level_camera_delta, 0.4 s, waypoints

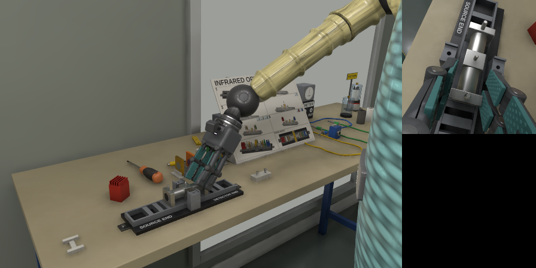R -3 367 743, -49 79 -36, -58 1 82, 39. Camera 433, 0 32 95, 100 0 0

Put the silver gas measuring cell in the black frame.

R500503500501501500492
